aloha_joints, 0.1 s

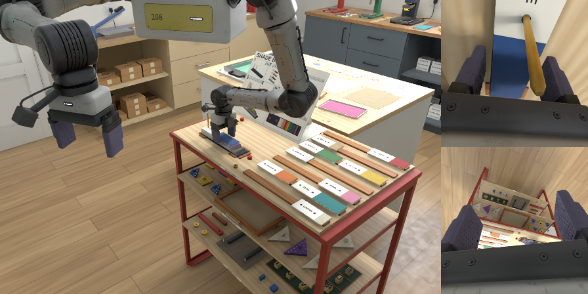R joints 86 2 -88 64 -95 89 -118, 594 57 438, 0 0 -100, 0 -100 0, 94. L joints -14 20 -107 97 -19 -82 -13, -170 35 49, 1 0 -100, -84 54 0, 67. Torso joints 627. Base. Camera 1046 479 757, -81 -31 -51, -34 94 -3
[-0.244, 0.342, -1.860, 1.688, -0.339, -1.439, -0.231, 0.71, 1.493, 0.036, -1.541, 1.123, -1.652, 1.562, -2.056, 1.00, 0.627, 0.000, 0.000, 0.000]

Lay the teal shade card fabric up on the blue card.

[-0.246, 0.349, -1.861, 1.705, -0.341, -1.451, -0.234, 0.71, 1.493, 0.036, -1.541, 1.123, -1.652, 1.562, -2.056, 1.00, 0.627, 0.000, 0.000, 0.000]
